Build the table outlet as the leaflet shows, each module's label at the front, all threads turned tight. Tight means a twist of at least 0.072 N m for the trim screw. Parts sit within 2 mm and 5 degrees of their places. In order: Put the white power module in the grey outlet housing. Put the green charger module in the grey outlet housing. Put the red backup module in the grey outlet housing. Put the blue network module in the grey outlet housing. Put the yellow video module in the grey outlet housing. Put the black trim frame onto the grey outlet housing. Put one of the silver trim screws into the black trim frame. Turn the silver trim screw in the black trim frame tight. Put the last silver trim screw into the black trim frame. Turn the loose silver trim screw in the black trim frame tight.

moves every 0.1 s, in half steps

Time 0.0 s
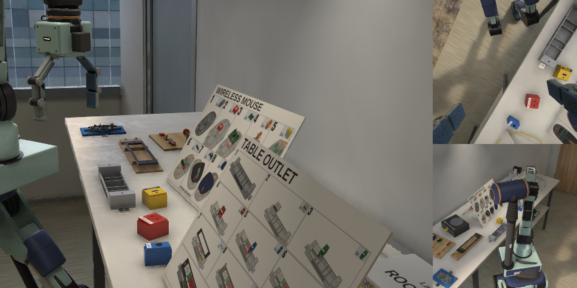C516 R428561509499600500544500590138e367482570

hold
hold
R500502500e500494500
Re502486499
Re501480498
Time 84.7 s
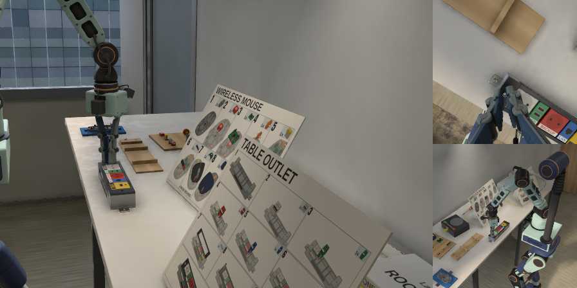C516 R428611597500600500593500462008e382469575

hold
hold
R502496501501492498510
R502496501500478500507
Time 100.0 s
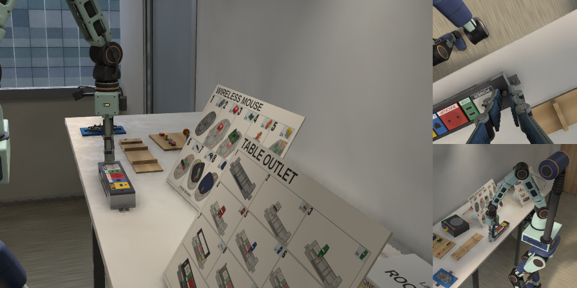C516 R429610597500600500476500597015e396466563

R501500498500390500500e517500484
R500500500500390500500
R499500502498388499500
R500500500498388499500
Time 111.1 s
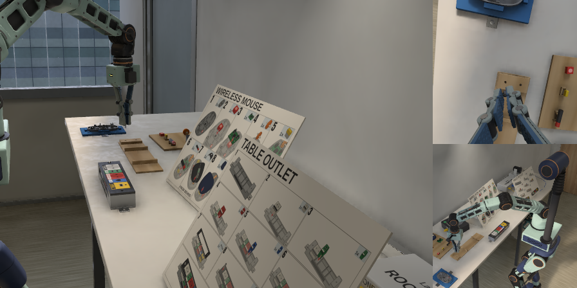C516 R426602676500600501569499572008e386503604

R510468440498446499500
R513486422498432499500e504436459
R516494413498428501500
R515500408498428501500
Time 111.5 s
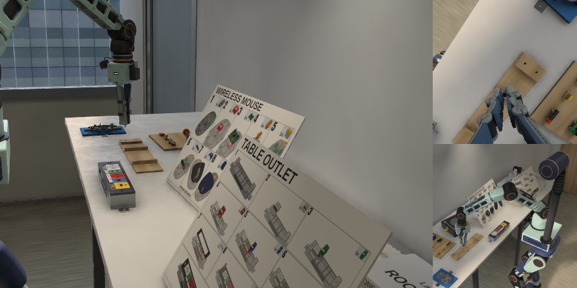C516 R429599659500600501525499597008e387489595

R515500408498426499500
R515500408496424499500
R514500410496426501500
R514500410498426501500
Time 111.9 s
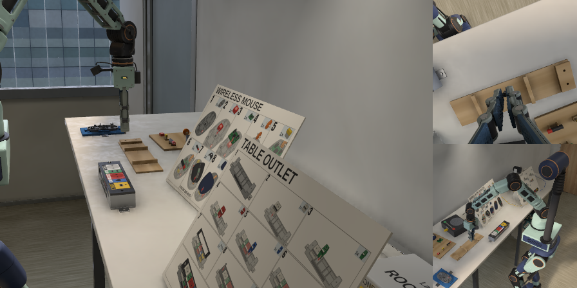C516 R432599640500600500469500595008e392478583

R513500408498426501500
R513500408498426499500
R514500410498426499500
R514498410498426501500
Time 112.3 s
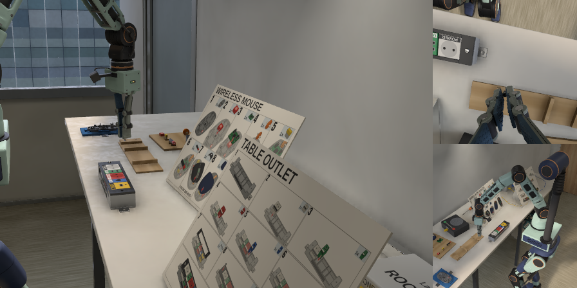C516 R435599620500600501424500565008e397470570

R512498410498426501500
R514500410498424499500
R514500410498424499500
R512500410498426501500
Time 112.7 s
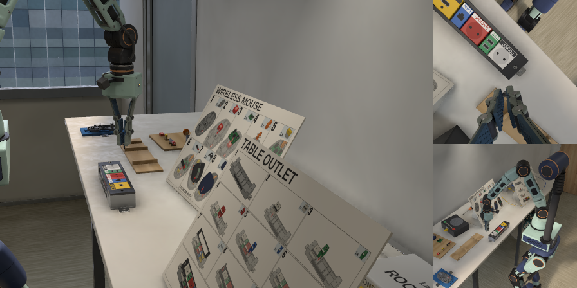C516 R439599601500600501401500513008e400464557

R513500408498426501500
R513500408498426499500
R514500410500426500500
R514500410498424499500
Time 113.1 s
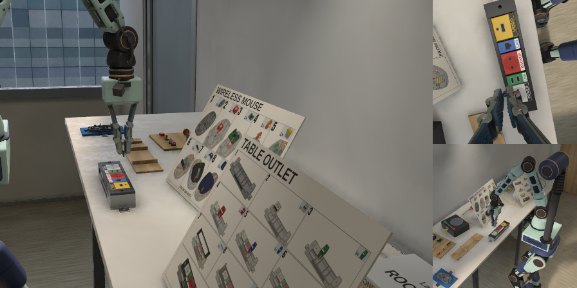C516 R442599581500600501409500459008e401461544

R514500410498424499500
R512498410498426499500
R512498410498426499500
R514500412498426499500
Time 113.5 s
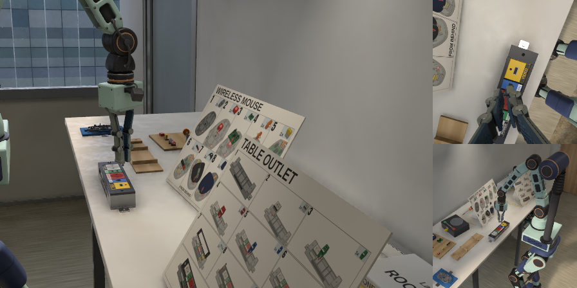C516 R445599561500600501445501417008e400459534

R513502414498426499500
R510508424498432499500
R508516440498444499500e513502483
R505532462498466501500e529510494
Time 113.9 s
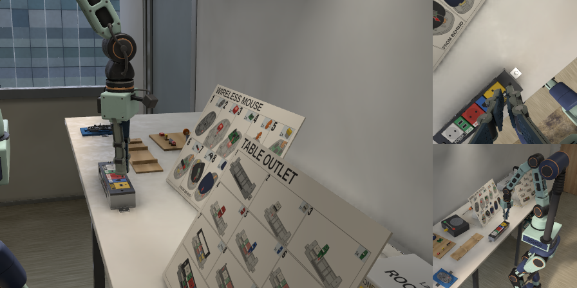C516 R447601548500600501484501401008e401458527

R504540480e537516501
R502528492498498499500e524510503
Re508502502
hold
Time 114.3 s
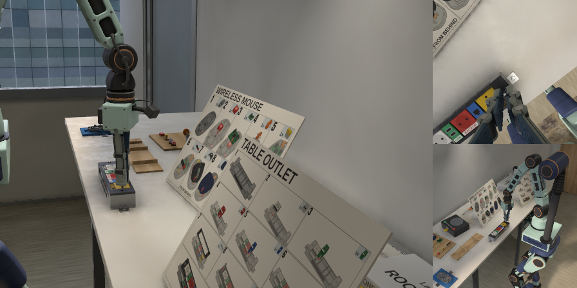C516 R448606545500600500490500401008e407461527

hold
R500506500
R498510499
R498512499
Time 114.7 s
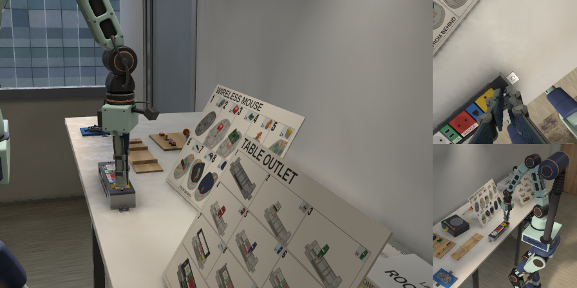C516 R447608545500600500490500401008e408461527

R500508500
R500504500
hold
hold
R500504500
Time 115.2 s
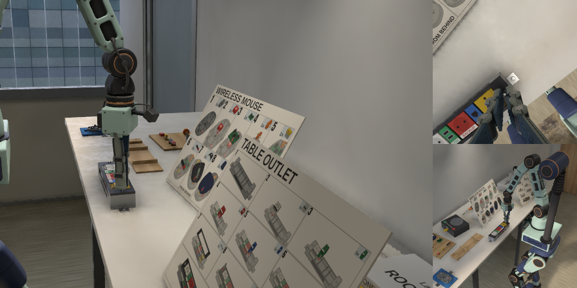C516 R447608545500600500490500401008e409462528

R500508500
R500510500
R500508500
hold
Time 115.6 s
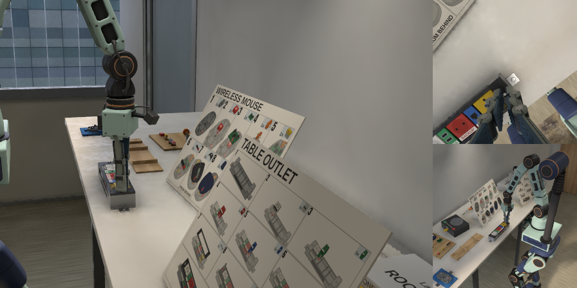C516 R447610545500600500490500401008e410462528

R500504500
hold
hold
R500502500500546500500
R500502500500594500500
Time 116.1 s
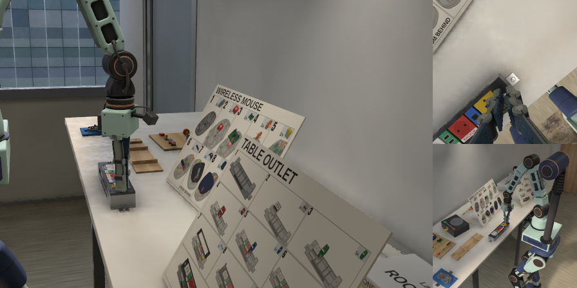C516 R447610545500600500477500403008e410462529

R501500498500612500500
R501500498501614498500
R501500498501614498500
R501500498500614500500
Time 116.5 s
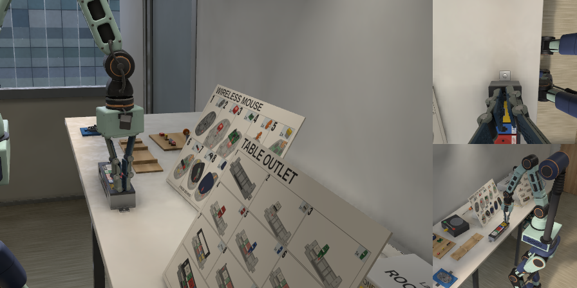C516 R447610545500600500412500453008e408462534

R501500498500612500500e494500534
R502500499500612500500
R502500499500614500500
R502500499500614500500
